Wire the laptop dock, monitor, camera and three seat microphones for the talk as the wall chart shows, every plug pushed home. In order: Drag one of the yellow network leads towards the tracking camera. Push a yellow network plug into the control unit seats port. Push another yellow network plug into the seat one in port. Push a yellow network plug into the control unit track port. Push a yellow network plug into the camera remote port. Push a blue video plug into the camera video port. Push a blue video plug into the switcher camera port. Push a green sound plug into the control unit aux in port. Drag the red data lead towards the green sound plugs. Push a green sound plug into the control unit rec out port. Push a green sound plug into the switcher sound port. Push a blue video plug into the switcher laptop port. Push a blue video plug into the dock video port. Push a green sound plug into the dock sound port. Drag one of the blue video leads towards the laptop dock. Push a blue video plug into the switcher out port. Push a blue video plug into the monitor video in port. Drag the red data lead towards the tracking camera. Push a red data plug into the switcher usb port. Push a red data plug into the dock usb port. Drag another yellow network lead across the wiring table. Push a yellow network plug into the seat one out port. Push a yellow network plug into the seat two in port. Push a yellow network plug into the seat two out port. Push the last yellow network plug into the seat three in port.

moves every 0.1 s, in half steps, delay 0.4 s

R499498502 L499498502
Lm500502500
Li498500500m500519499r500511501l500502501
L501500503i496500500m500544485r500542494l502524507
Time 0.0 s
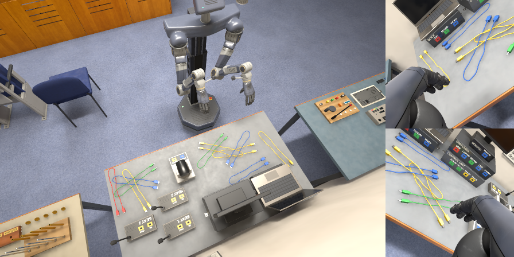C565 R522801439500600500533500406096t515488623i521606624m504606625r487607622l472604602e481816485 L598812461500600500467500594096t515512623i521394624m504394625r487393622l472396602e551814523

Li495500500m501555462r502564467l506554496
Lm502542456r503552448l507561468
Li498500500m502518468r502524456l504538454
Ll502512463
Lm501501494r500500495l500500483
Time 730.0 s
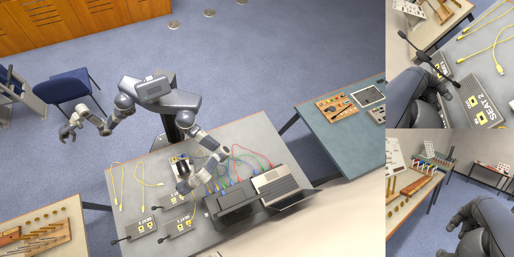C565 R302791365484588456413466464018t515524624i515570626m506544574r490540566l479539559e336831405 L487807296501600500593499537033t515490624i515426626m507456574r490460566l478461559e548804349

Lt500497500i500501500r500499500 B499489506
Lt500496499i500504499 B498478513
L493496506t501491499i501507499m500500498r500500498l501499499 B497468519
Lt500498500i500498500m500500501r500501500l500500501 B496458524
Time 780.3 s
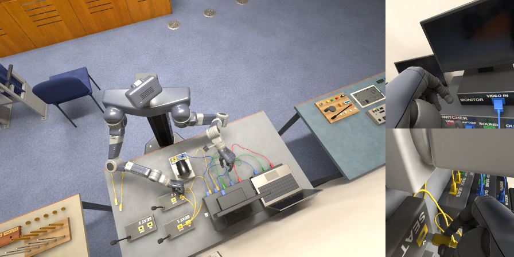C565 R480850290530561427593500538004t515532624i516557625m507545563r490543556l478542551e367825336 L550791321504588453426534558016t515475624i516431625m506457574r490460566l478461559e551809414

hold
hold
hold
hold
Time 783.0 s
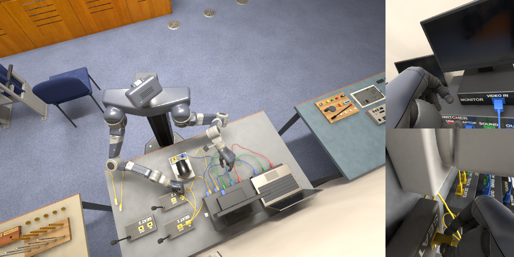C565 R480855290530561427593499538002t514535623i516559626m507545562r490543556l478542551e367827338 L550791321504588453426534558016t515475624i516431625m506457574r490460566l478461559e551809413

Rt503523490i505474488
Rt501508497i502491497
R499498501t500499500i500501500
Rt500498500i500502500
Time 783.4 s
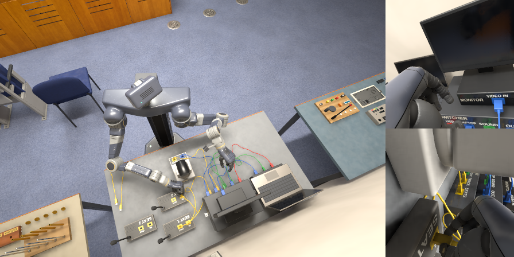C565 R480855290530561427593500538002t514534624i516559626m507545562r490543556l478542551e367827337 L550791321504588453426534558016t515475624i516431625m506457574r490460566l478461559e551809413

Rt499497500i499503500
R496494504t500496500i499503500
R496490510t500492500i499508499m500499505r500500503l500499502
R491480517t501495500i500506499m500499504r500499503l501498505
R490470521503500500500t501497501m500499508r500498507l500499504
R487452513508498503500i500501500m500500505r500499503
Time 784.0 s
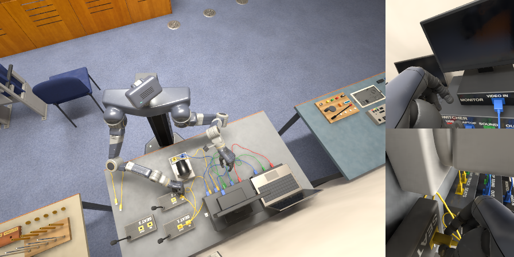C565 R480855290530561427593500537007t514532624i516562626m507545562r490543556l478542551e367826337 L550791321504588453426534558016t515475624i516431625m506457574r490460566l478461559e551809414

R480432503517498509500r500500502l501498503
R458416497530494516500m500500502r500500502l501499503
R434404498537490520500m500500502l501499503
R414408501541486524500r500500502
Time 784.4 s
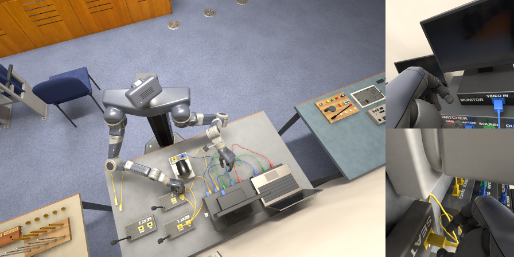C565 R479851293530562427593500537016t515525624i515568625m507544567r490541560l478540555e365826337 L550791321504588453426534558016t515475624i516431625m506457574r490460566l478461559e551809414

R401420505544490524500m499500502r500500502l500500501
R401434508541510521500m499500502r500500502e468440490
R404450508535532519500e459450498
R409464505532546516500m500500501r500499501e455462505
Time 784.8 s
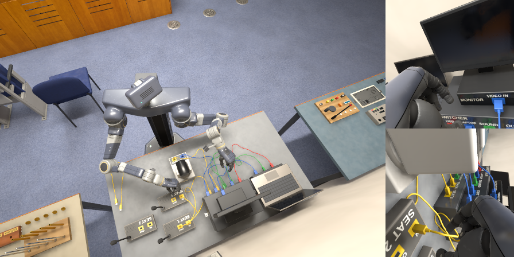C565 R470834293525577441591501541016t515525625i515569625m507543572r490541563l479539558e362812330 L550791321504588453426534558016t515475624i516431625m506457574r490460566l478461559e551809414

R417474504531552511500e452472511
R422482504527554507500
R426486502525556503500
R428488501523556497500
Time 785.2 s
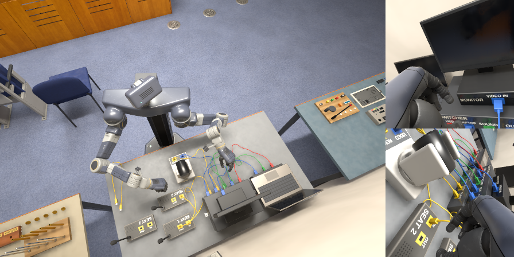C565 R449821295510593466593504536016t515525625i515569625m506543574r490541565l478539559e355799327 L550791321504588453426534558016t515475624i516431625m506457574r490460566l478461559e551809414

R429492500521556496500
R434494498520556494500
R436496498518556493500e453502532
R438500500516558490500e449506539
